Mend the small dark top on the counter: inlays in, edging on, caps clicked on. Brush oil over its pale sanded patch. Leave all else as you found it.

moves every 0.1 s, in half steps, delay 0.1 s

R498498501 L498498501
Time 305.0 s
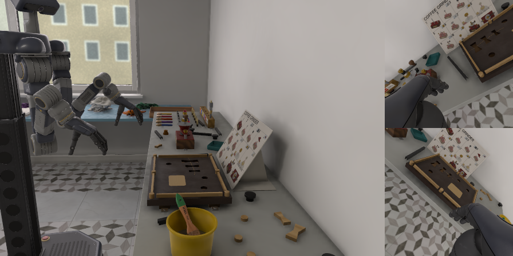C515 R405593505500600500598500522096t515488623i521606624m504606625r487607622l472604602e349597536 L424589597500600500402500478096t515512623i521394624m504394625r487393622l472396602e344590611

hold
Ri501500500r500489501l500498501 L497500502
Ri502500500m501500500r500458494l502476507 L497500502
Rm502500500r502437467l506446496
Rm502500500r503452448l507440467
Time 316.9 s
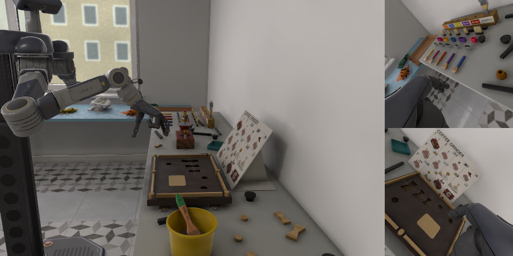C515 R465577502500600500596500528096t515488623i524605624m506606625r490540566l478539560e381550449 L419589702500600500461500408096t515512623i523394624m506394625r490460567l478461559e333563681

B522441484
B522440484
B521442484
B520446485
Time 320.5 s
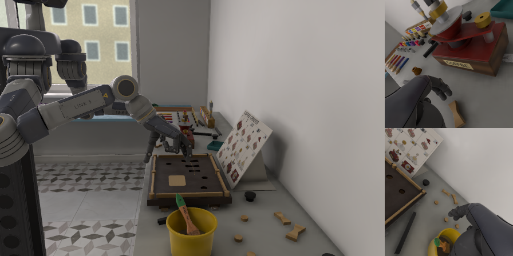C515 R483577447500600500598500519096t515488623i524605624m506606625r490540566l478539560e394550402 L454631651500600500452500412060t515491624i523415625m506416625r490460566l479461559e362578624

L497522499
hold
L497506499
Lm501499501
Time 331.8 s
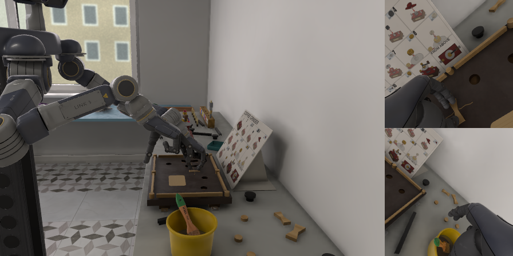C515 R483577447500600500598500519096t515488623i524605624m506606625r490540566l478539560e394550402 L505622542494600500401494491020t515471624i524435626m506435626r490460566l479461560e424567596

L491532505l500499500
L490542506
L488552507
L485556506i501497501m501497501
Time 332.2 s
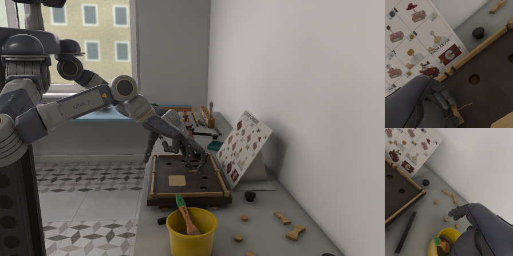C515 R482576447500600500598500519096t515488623i524605624m506606625r490540566l478539560e394550402 L506623542497600499400497492019t515471624i523437624m506437625r491460566l478461560e424567596

L485558506e495510496
Li501496501
Lt500501501i501496502
Lt500499500i500497501m500499501
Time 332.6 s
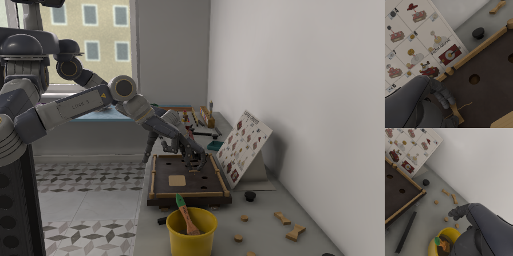C515 R482577447500600500598500519096t515488623i524605624m506606625r490540566l478539560e395550402 L505623542498600499400498492019t515471624i524437624m507436624r491460566l478461560e424567596

Lt500492498i500501500m500503499r500500498l501500498
Lt501486496i499504499m499506498r500500497
L490528503501500506500t502481495i499507499m499508498l501500497
L496486500501500502500t502477492i499509498m499507497r500500497
L477450516500506500500t499511504i500499502m501493503r500500499l500500499
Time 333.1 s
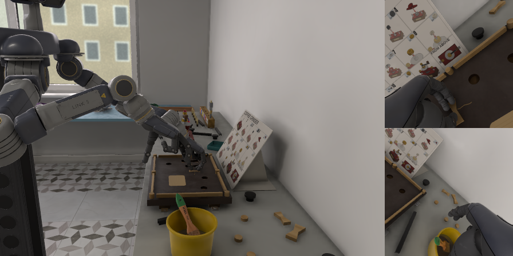C515 R482577447500600500598500519096t515488623i524605624m506606625r490540566l478539560e394550402 L505623542497600498400497492006t516460621i523437624m506442623r491460564l479461557e424567596

L451420543499516498500t498518506r500500502l500500502e469494569
L446436546500514500500i501494502
L470472524500508500500
Lt500502500r499500502l500500502
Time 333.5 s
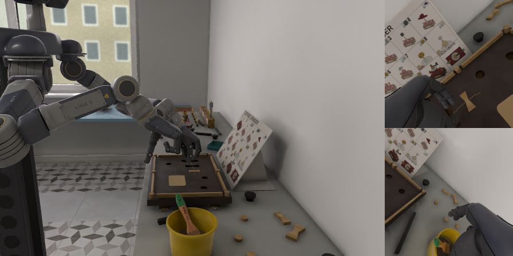C515 R483576447500600500598500520096t515488623i524605624m506606625r490540566l478539560e394550402 L498611549498600498400498500020t515470625i524436625m507435626r491460565l479461558e418567608

hold
L502500499
hold
hold
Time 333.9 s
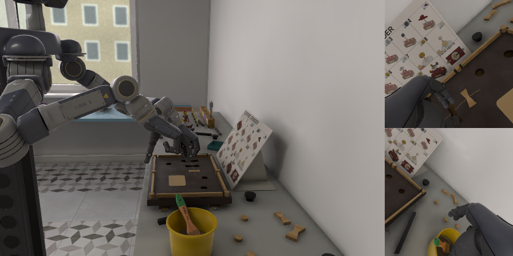C515 R483577447500600500598500519096t515488623i524605624m506606625r490540566l478539560e394550402 L498611549497600499400497501021t515471624i524435626m507435626r490460566l479461560e418567608

L492480507
L488462512500504500500
L471446526500510500500
L450436546500516500500
